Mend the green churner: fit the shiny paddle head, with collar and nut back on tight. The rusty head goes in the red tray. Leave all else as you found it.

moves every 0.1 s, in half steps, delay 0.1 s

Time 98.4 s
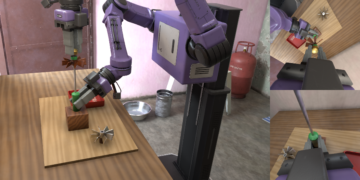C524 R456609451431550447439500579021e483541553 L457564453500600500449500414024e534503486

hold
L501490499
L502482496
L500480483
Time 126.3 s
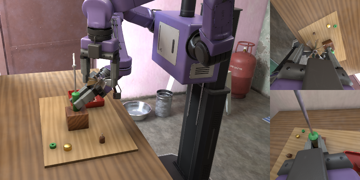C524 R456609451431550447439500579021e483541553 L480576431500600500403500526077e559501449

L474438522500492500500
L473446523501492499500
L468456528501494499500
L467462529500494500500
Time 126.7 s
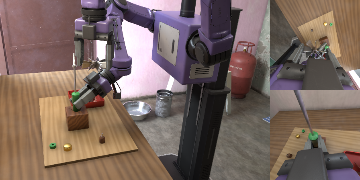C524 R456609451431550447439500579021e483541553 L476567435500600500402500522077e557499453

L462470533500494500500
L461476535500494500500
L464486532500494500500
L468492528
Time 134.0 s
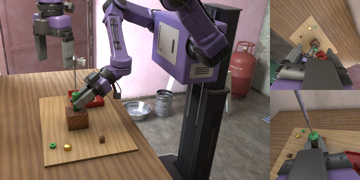C524 R456609451432550447439500579021e483541553 L449568427500600500415500553088e529517450

L487572466500528500500
L489580471500528500500
L491590479500532500500e492534472
L495600483499534501500
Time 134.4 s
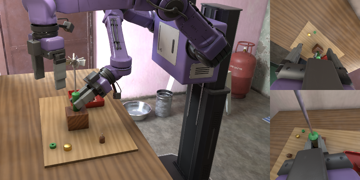C524 R456609451432550447439500579021e483541553 L446581421500600500426500567088e526523446

L496610490499536501500
L499618493500538500500
L499620499500540500500
L500616500500538500500
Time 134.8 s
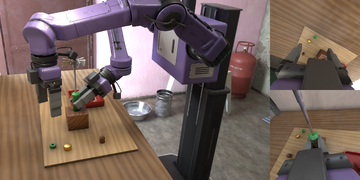C524 R456609451431550447439500579021e483541553 L446602419500600500443500582088e524530441

L500598500499534501500
L500576500499526501500
L500552500501518501500
L500532500501510501500
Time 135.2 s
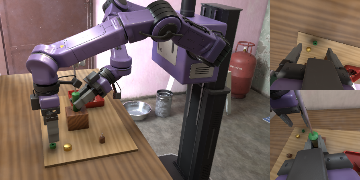C524 R456609451431550447439500579021e483541553 L445619419500600500461500592088e522536440

L500516500
hold
hold
hold
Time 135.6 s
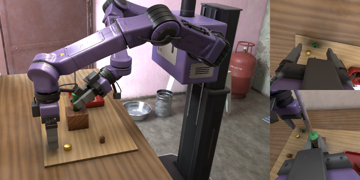C524 R456609451431550447439500579021e483541553 L446622419500600501464499593088e522537439

L501512501499500499460
L501526501499500499460
L500536503499500499460
L499532501500500500490
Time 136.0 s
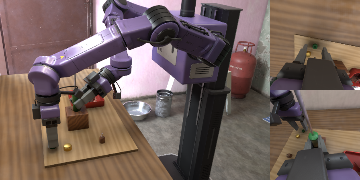C524 R456609451431550447439500579021e483541553 L446626419500600500464500593043e521538439

L500526500
L500518500
hold
hold
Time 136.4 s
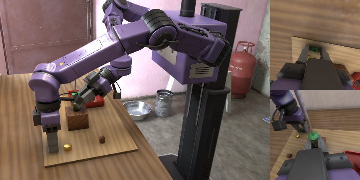C524 R456609451431550447439500579021e483541553 L446629419500600500464500593042e520540439

hold
L500500500500500500472
hold
hold
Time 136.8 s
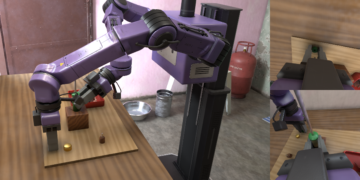C524 R456609451431550447439500579021e483541553 L446629419500600500464500593019e520540439

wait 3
L500486500
L500470500
L500442500e517476495
L501418501
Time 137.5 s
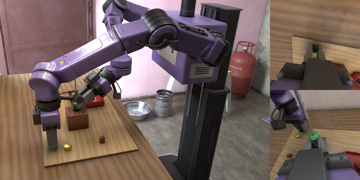C524 R456609451431550447439500579021e483541553 L446626419500600500464500593019e521538439

L501390501
L501372501
L500366500
L500372503
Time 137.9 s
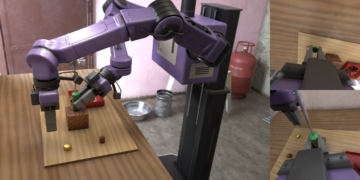C524 R456609451431550447439500579021e483541553 L446606419500600500464500593019e525530440

L503384506
L504394510
L507404516
L507410521
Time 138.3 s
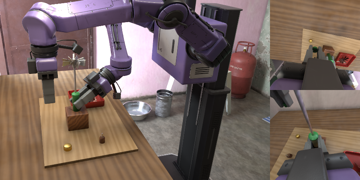C524 R456609451431550447439500579021e483541553 L446588420500600500464500593019e527525443

L509420527
L511428531
L512438538
L513446543e520472512
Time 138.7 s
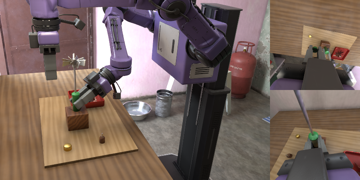C524 R456609451431550447439500579021e483541553 L448571425500600500464500593019e530518447

L516454548e524472510
L519462554
L521472560
L521480563
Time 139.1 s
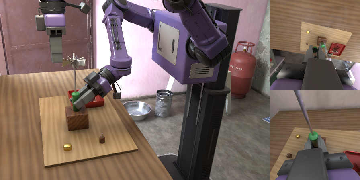C524 R456609451431550447439500579021e483541553 L450563433500600500464500593019e533514448

L521490560
L519496551
L515500536
L507500521
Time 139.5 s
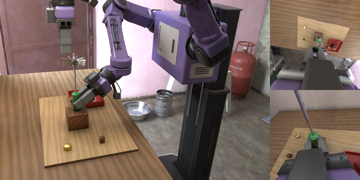C524 R456609451431550447439500579021e483541553 L455561445500600500464500593019e539508452

L504500510
hold
hold
hold
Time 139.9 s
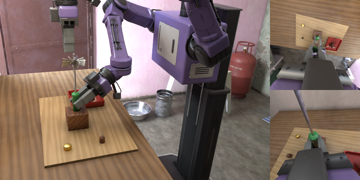C524 R456609451431550447439500579021e483541553 L455561447500600500464500593019e539507452

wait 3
L503500511
L505502523
L509504530
L509506530
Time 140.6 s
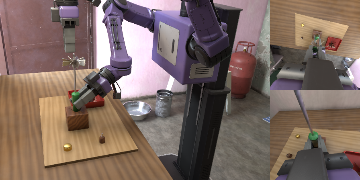C524 R456609451431550447439500579021e483541553 L456561449500600500464500593019e540506453

L508508523
L505510514
hold
hold
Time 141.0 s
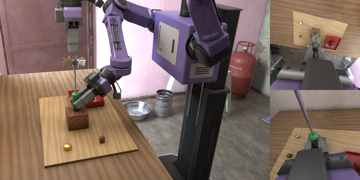C524 R456609451431550447439500579021e483541553 L457562453500600500464500593019e541505454

hold
hold
L499504501
L499508501
L499512501
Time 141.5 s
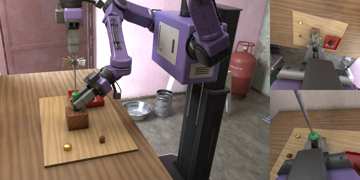C524 R456609451431550447439500579021e483541553 L457563453500600500464500593019e541505454

L500512500
L501512499
L500512500
L500512500
